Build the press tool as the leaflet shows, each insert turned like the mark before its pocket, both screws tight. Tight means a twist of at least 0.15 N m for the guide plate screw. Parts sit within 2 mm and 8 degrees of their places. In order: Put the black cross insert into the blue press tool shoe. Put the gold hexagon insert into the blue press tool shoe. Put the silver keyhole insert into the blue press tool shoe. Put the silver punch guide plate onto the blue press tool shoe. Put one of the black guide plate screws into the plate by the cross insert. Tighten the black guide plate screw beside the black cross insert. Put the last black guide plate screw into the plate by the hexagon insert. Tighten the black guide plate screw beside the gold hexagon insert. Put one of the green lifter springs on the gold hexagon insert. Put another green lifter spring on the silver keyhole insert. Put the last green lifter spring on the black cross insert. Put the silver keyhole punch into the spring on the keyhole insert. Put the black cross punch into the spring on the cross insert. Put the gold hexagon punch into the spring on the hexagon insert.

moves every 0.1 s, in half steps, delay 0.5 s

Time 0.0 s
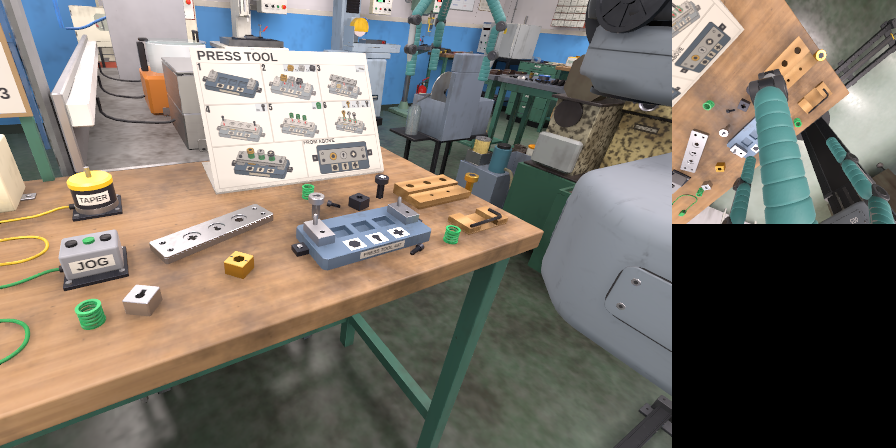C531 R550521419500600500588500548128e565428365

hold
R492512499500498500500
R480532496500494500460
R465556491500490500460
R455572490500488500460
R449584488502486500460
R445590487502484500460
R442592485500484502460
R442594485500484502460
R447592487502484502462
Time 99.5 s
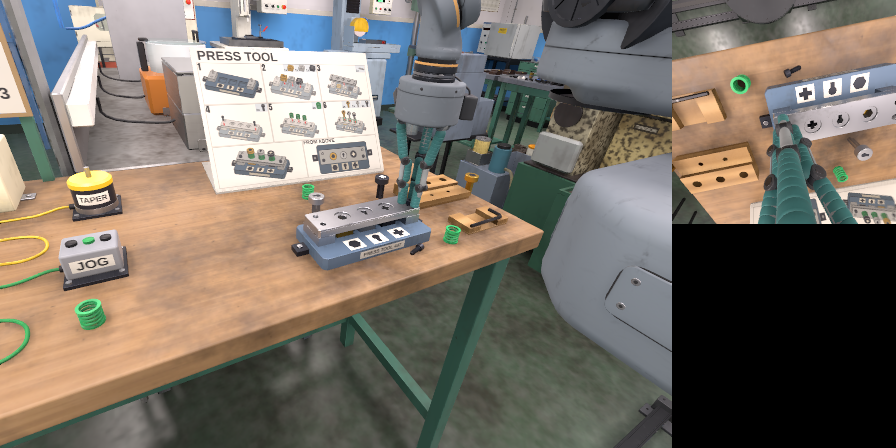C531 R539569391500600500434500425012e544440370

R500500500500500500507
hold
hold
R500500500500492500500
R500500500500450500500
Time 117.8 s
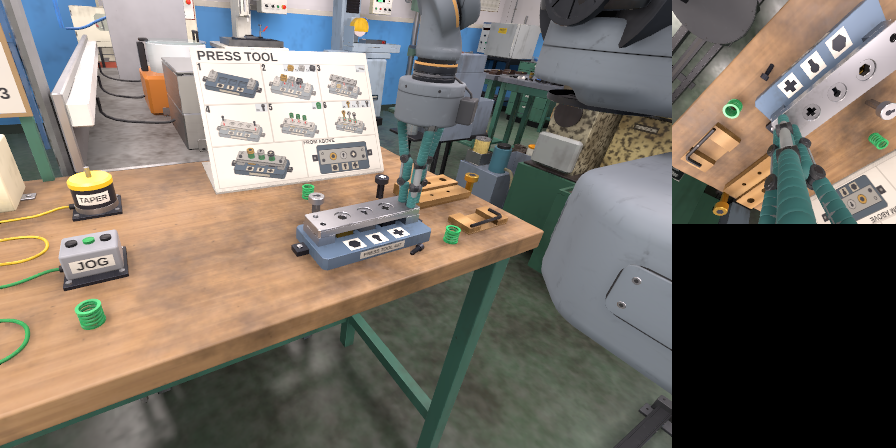C531 R539569391500600500414500449010e544441369

R500500500500406500500
R500500500500384500500
R500500500500382500500
R500498500500382500500
R500498500500382500500
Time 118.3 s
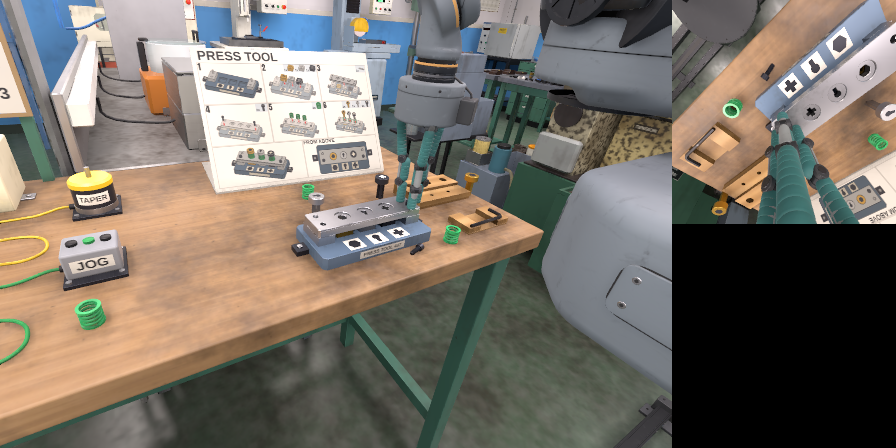C531 R539569391500600500415500447019e544441369

R500500502500382500500
R500502500500380500500
R496502498500380500500
R498502496500382500500
R498502496500380500500
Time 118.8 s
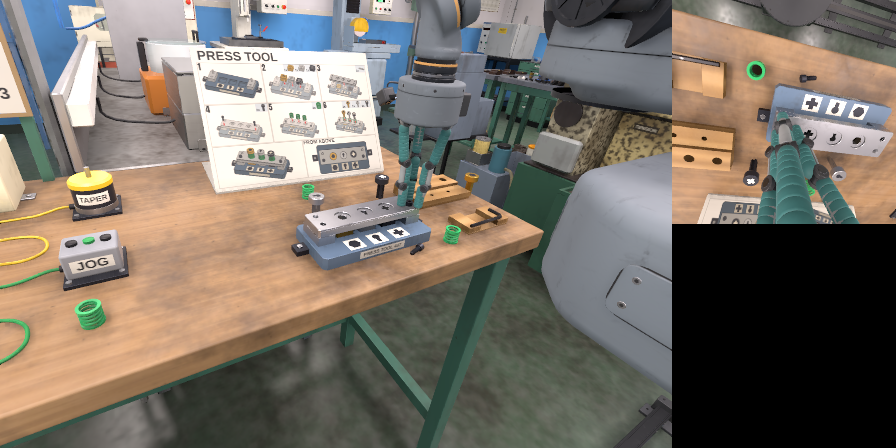C531 R539569391500600500500500400019e545439372

R502500500500382500500
R502498502500382500500
R500500500500390500482
R498500500500432500500
hold
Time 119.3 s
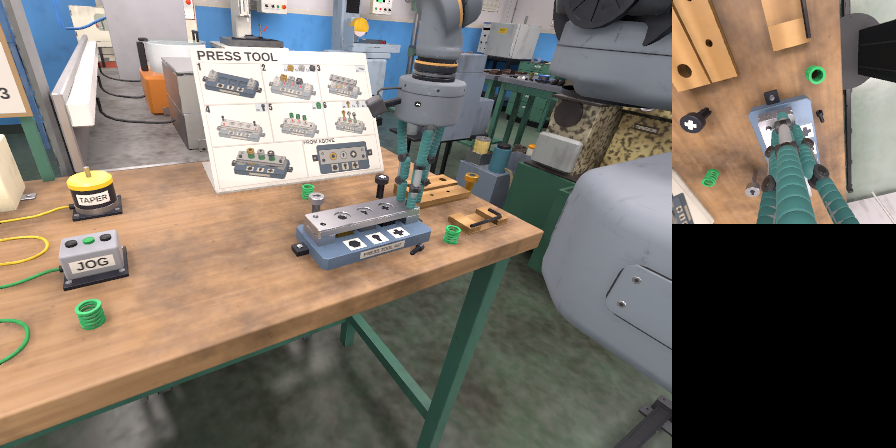C531 R539569391500600500595500468019e546439375

R500500500500496500500
hold
hold
hold
hold
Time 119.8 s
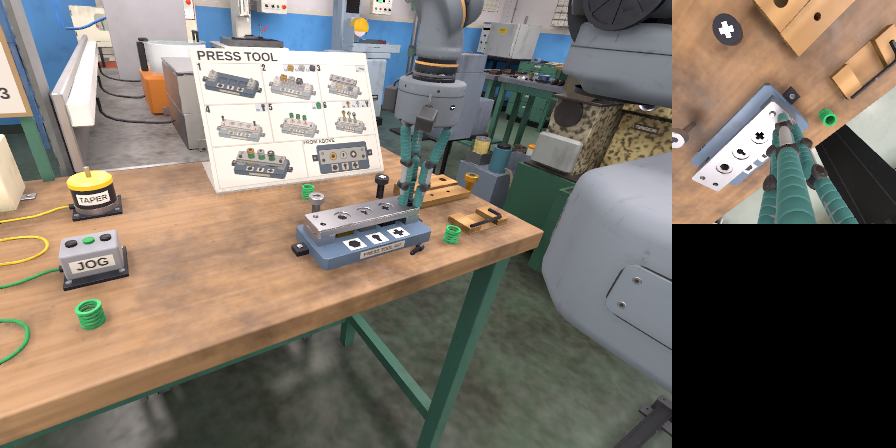C531 R539569391500600500586500551011e547438376

R500500500498550500500
R500500500498600500500
R500500500500618500500
R500500500502616500500
R500500500500484500500
hold
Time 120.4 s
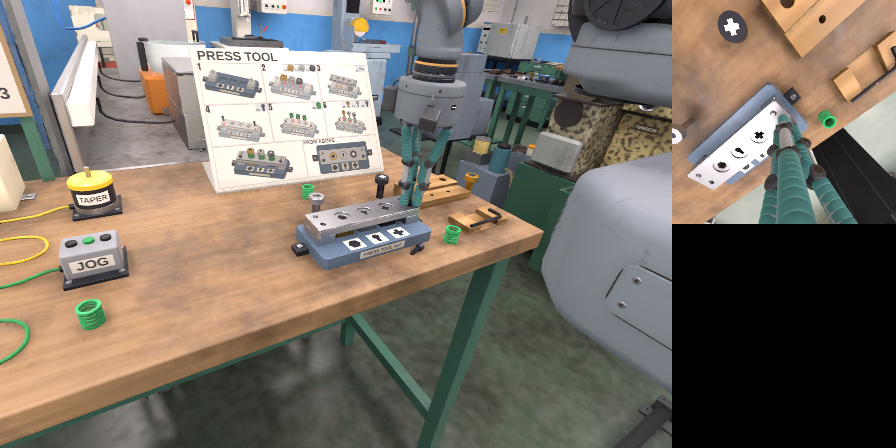C531 R539569391500600500586500552010e547438376

hold
hold
R500500500500502500500
R500500500500502500510
hold
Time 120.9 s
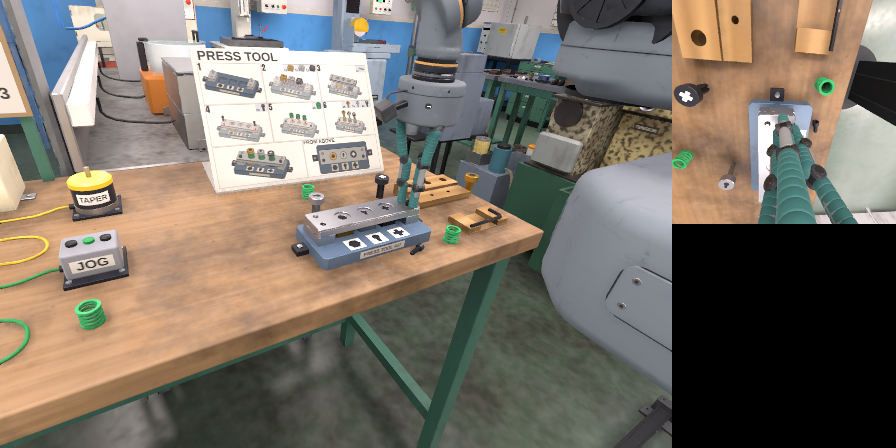C531 R539569391500600500600500491012e546439375

hold
hold
hold
hold
R500500500500500500479
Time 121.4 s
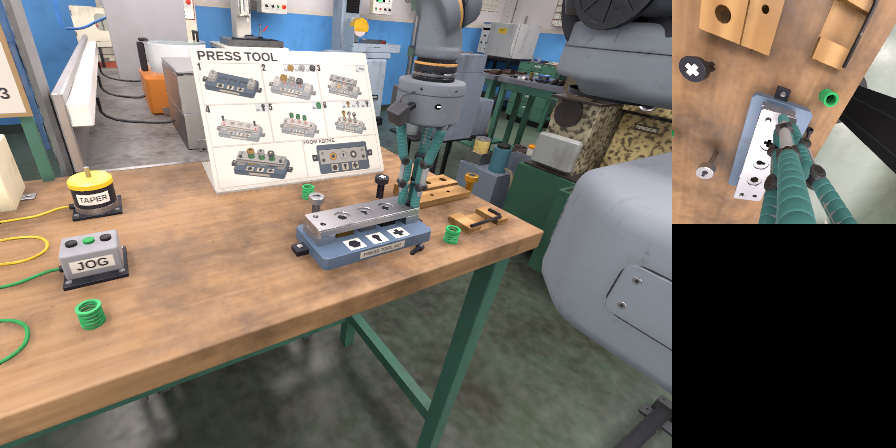C531 R539569391500600500600500503014e546439375

hold
hold
hold
hold
hold
hold
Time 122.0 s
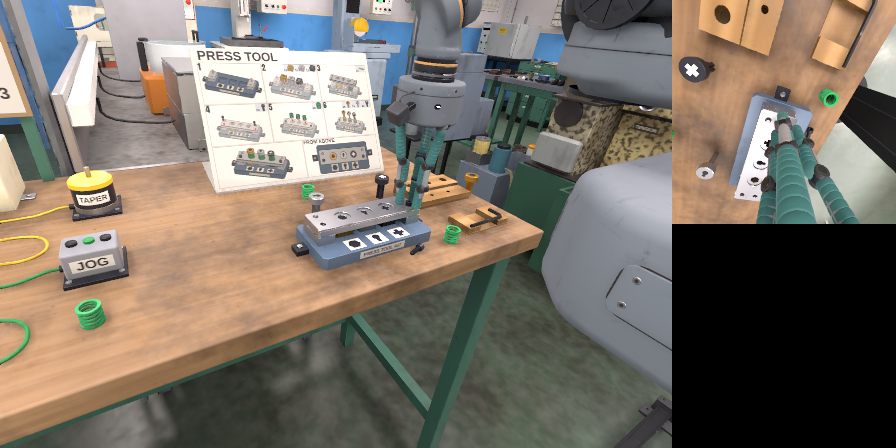C531 R539569391500600500600500503018e546439375

R500500500500508500500
R500500500500516500500
R500500500500520500500
R500500500500500500500
hold
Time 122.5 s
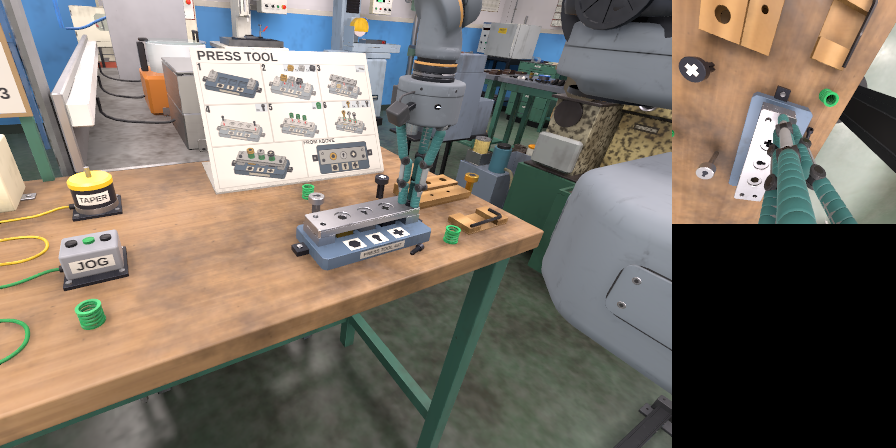C531 R539569391500600500600500503011e546439375

hold
hold
hold
R500500500500500500510
hold
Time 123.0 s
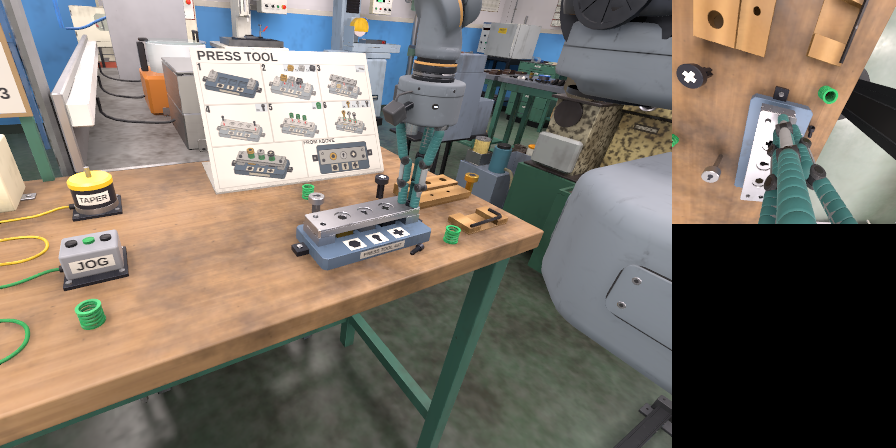C531 R539569391500600500600500498011e546439375

hold
hold
hold
hold
R500488496500492500500
R501478490500482500500
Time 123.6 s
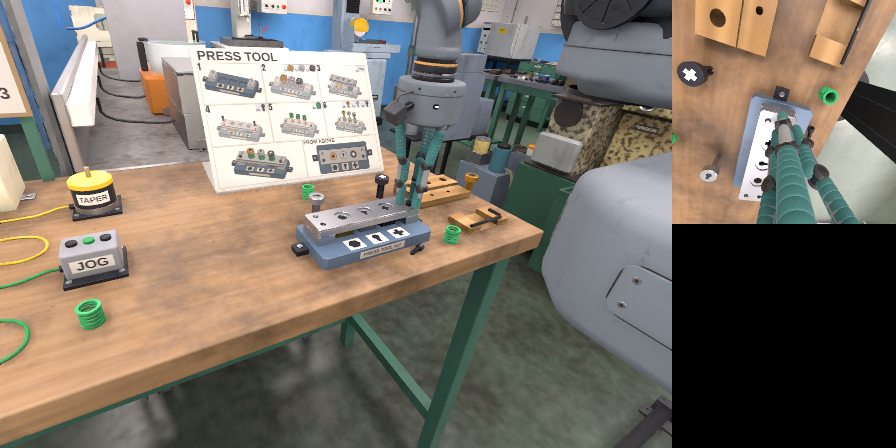C531 R539569391500600500600500498021e546439375

R504476482502464500500
R506480471500444500513
R505490463500426500500
R504500459500418500500
R505504467498434500500
R502504480498458500500e489502489
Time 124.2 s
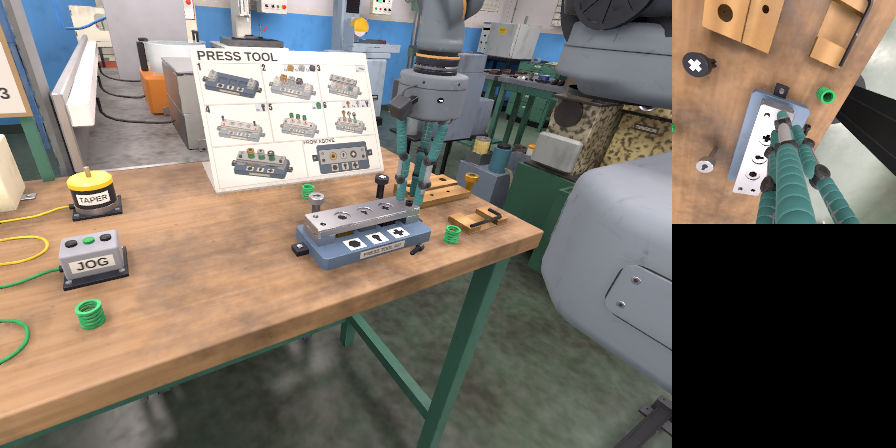C531 R540565389500600500599500513021e547435371

R503506486500470500500e484504483
R502506482500470498500e486506481
R502506482500470498500e491506487
R505506486500470500500e491506489
R505516484500462500500e490514497
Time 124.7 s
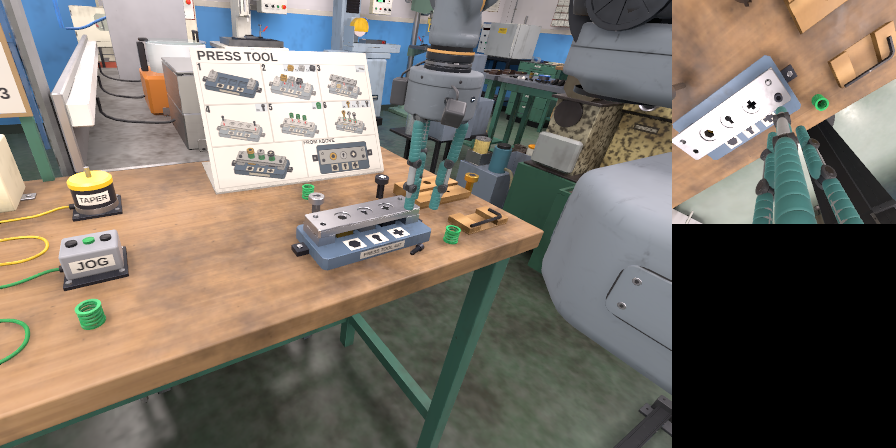C531 R541564381500600500576500565034e548433368

R502530476500454500500e488524503
R500534478500462500500e490528499
R501526488500476500500e495526488
R504516496e499516484
R502506500500498498500e497508486
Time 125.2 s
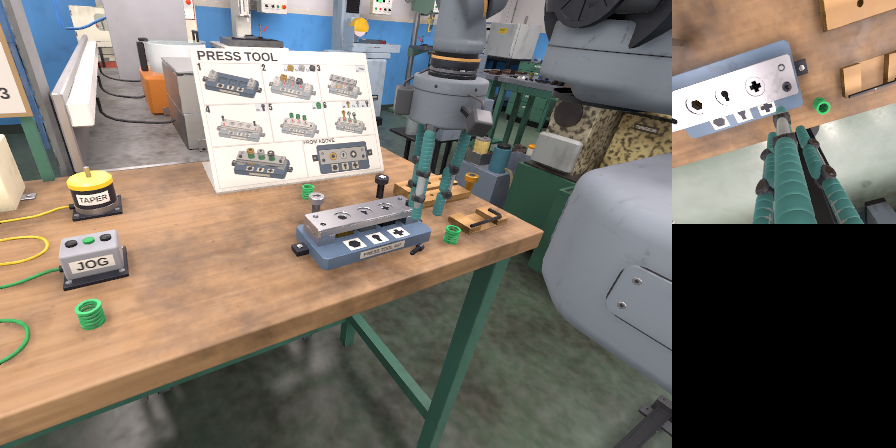C531 R541566377500600500554500584034e545434365

Re495502490
hold
R500498500500500500500e500500498
Re500498496
Re500500496
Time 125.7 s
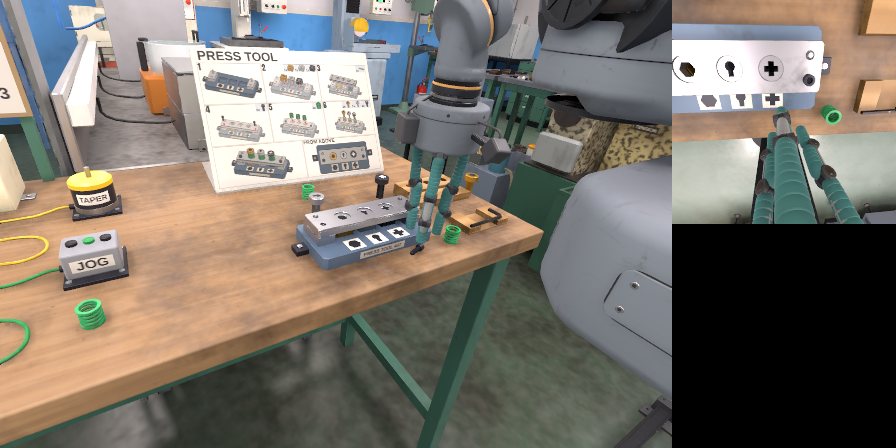C531 R542573373500600500532500595034e544441365

R500500500e500500498
Re500502496
Re500502496
hold
hold
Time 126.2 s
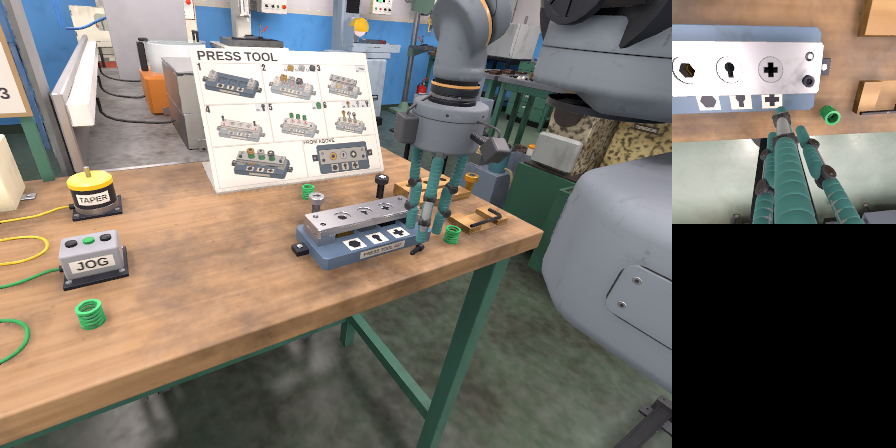C531 R542573373500600500532500595034e543441364

R504500498
R510500495
R514500495
R511500493500498500500
R506500495
hold
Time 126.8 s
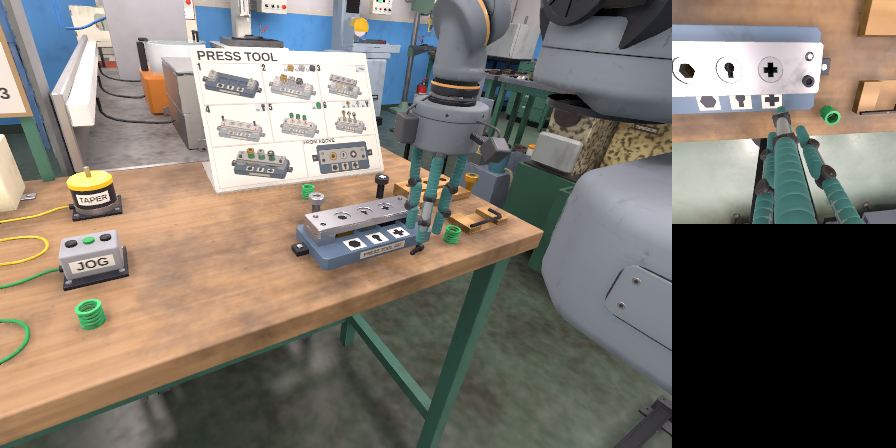C531 R542573373500600500532500595034e543441364

hold
R500500502500500500486
hold
hold
hold
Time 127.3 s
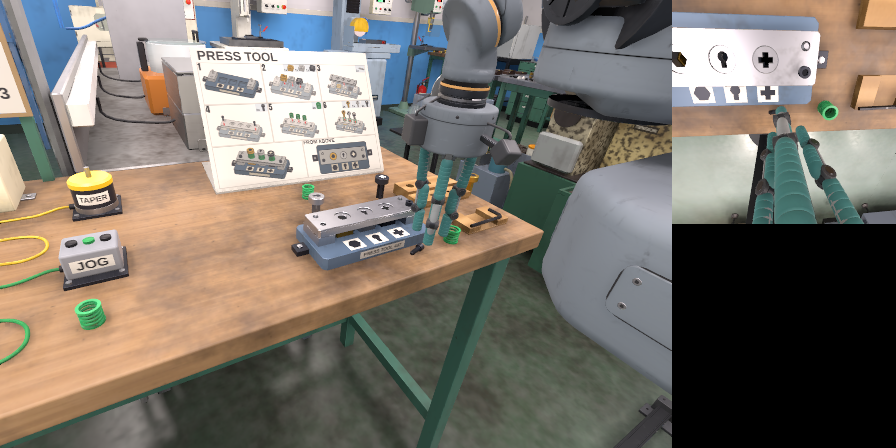C531 R544573372500600500531500595034e546441363

R500502500
R500518500
R500534500
R500532498
R500520498
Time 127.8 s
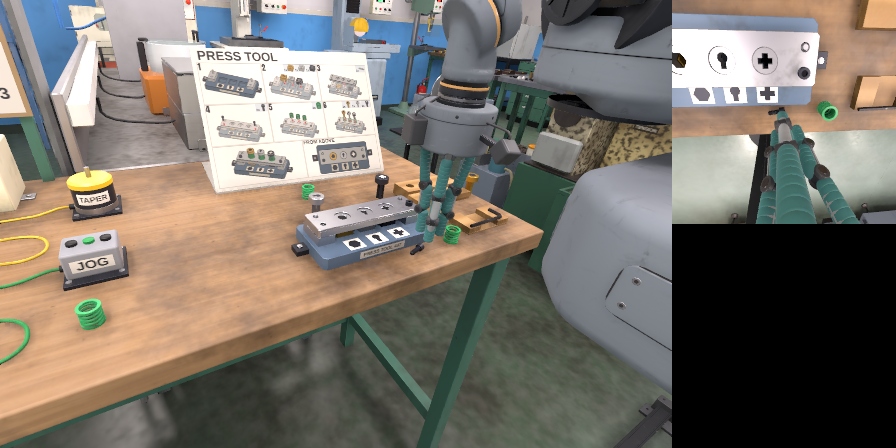C531 R544573372500600500531500595020e546441363

R506508495
R509502489
R511502487
R511502489
R513502487
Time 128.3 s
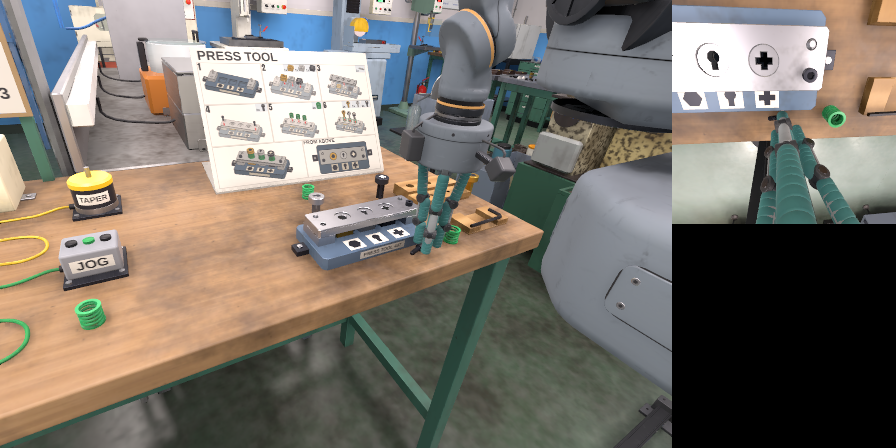C531 R544579372500600500531500595020e546447364

R511502487
R507496491
R502488498
R500482502
R500480502
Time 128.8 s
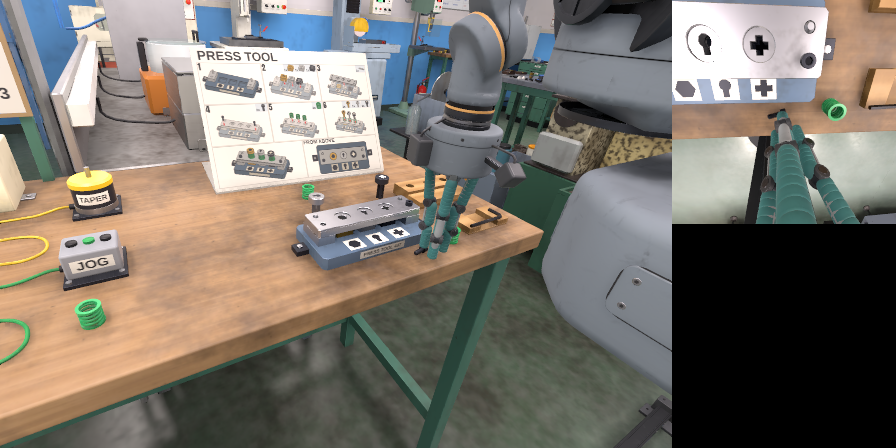C531 R547579369499600501530499595020e548447361

R500486498
hold
hold
hold
R500498502498522500500
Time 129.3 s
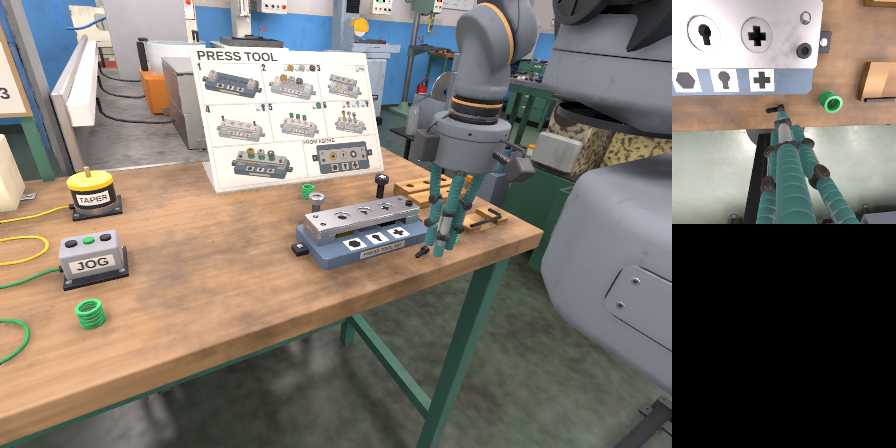C531 R548576368500600500531500595020e549444359

R498498502498546500500
R496498504500568500500
R496498502500582500500
R496496502500592500500e500496500
R498496502500596500500e498494504
R498496504500598500500
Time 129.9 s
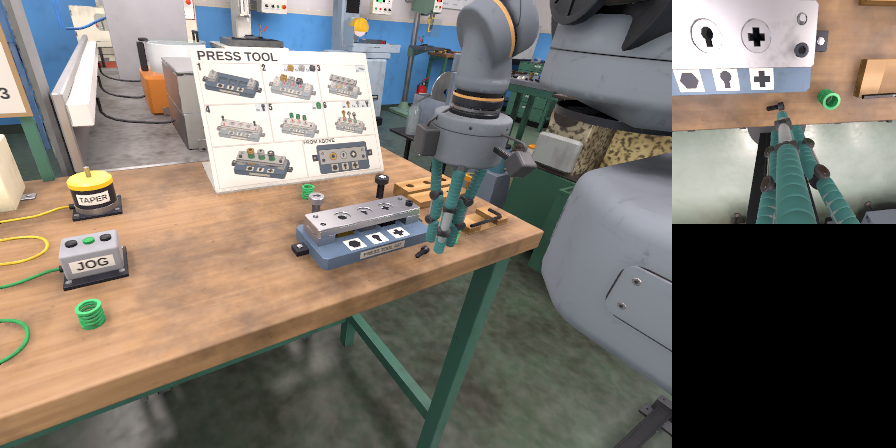C531 R548575368500600500537500593020e549443360

R496496504500598500500
R494496503500598500500
R494498505500598500500
R496498504500596502500
R496498504500596502500
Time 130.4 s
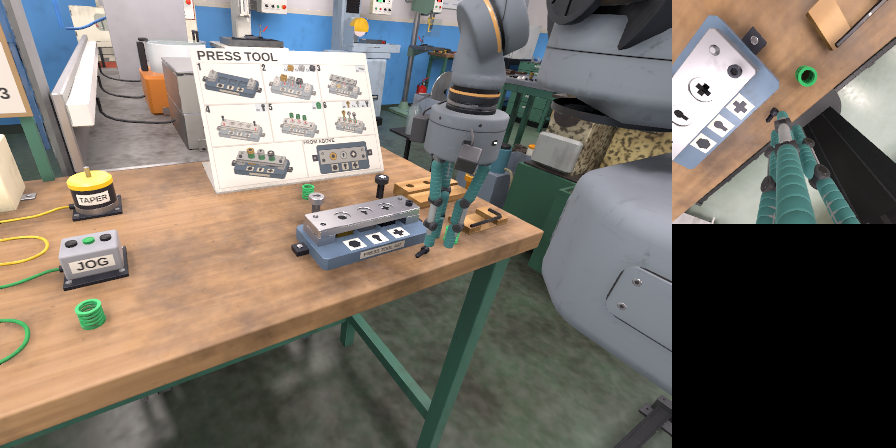C531 R547574368500600500592500540020e548442361

R496498504500596500500
R496498504500596498500
R496500504500598500500
R496498504500598500500
R496498502500598500500
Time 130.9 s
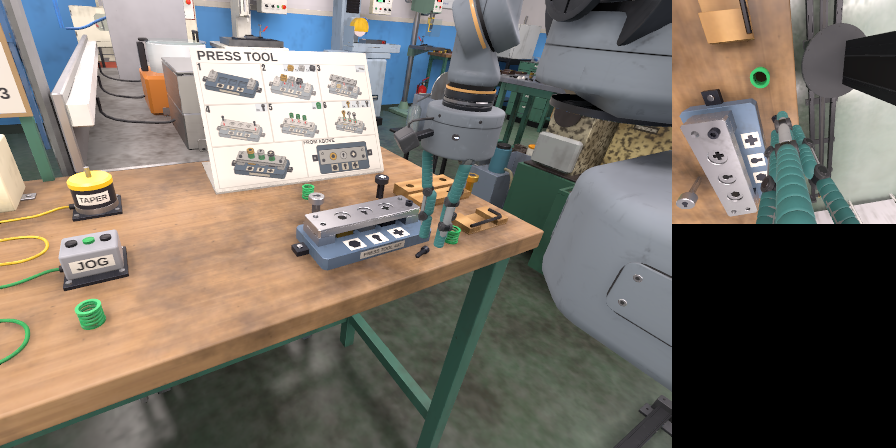C531 R546574370499600499581500442020e547441361

R496498504500596500500
R496500504500594500500
R496500502500586500500e497498512
R498502502500570500500e499500510
R498502502500552500500e499500508
